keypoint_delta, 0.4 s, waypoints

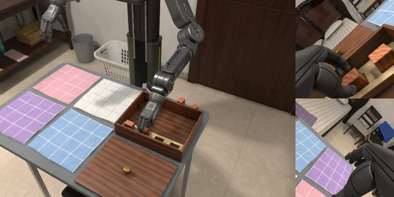R -376 515 989, 0 100 0, -49 0 -87, 81, tips 13 -10 103, 18 89 104, 3 90 105, -11 90 102, -24 88 86. L -14 785 712, -10 97 -21, 48 23 85, 27, tips 12 -19 105, 20 -59 105, 6 -59 105, -9 -35 52, -18 -33 46. Base. Camera 848, 0 66 75, 100 0 0

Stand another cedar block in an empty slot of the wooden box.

R500500500 L500488501503500503499498496t500500500m500500500r500499502l501500502 B500500500
